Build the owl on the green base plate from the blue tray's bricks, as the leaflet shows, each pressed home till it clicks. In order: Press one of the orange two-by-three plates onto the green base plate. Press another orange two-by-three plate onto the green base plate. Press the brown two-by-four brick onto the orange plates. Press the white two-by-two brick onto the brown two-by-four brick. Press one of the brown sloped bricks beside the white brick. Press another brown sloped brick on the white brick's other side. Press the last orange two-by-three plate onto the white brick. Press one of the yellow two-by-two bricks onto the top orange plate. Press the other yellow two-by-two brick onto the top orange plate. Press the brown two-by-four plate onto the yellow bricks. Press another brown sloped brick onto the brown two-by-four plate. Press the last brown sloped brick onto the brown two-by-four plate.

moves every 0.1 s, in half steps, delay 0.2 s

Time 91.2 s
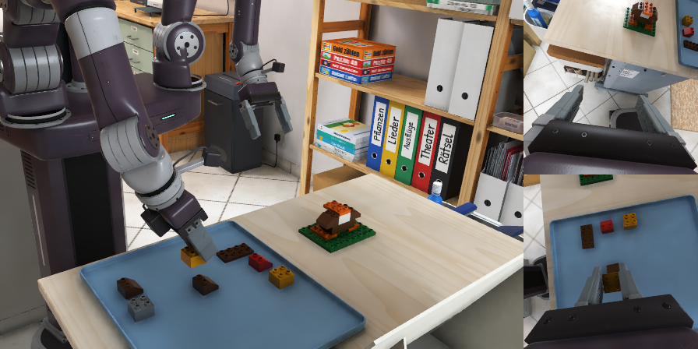C524 R483613434538588528560499420030e432510452 L510610557533578447420493440094e488496586

R583496564
R585498566
R583498566
R583498566500502498500
R583498564
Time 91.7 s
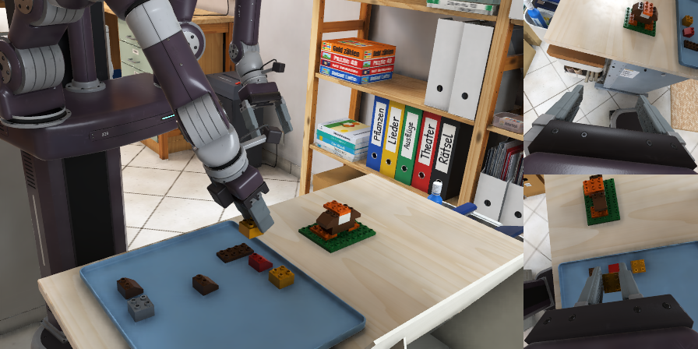C524 R509611454539588529560500420030e445512463 L511610557533578447420493440094e487496586

R585498564
R585500564
R580502562
R570502556502502498500
R558504547
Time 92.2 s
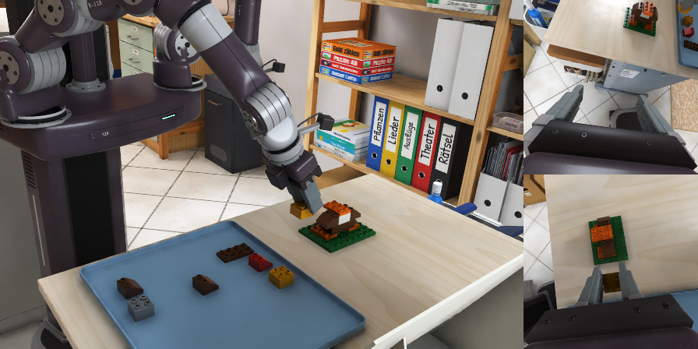C524 R532612472539588528559500419030e457520473 L511610557533578447420493440094e487496586

R544508533
R529510521
R513506510
hold
R498498500
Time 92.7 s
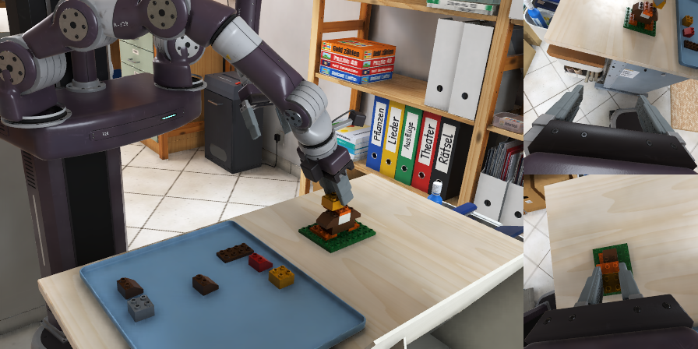C524 R543614480539587528558500419030e462528478 L511610557533578447420493440094e487496586

hold
hold
R498502498
R496504499
R496504499
R498504498
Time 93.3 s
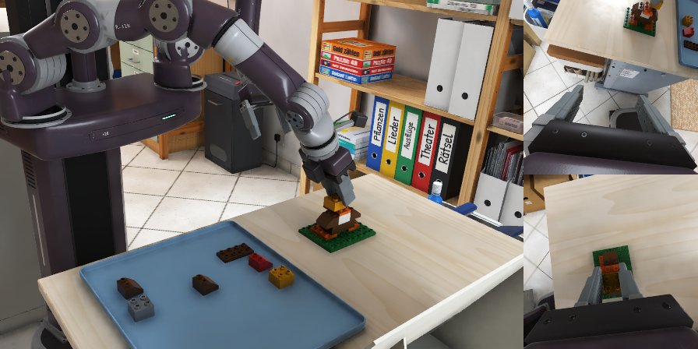C524 R543615480540587528558500419030e463529478 L511610557533578447420493440094e487496586

R498510500
R498516500498500502500
R498524500
R496526501
R496528501
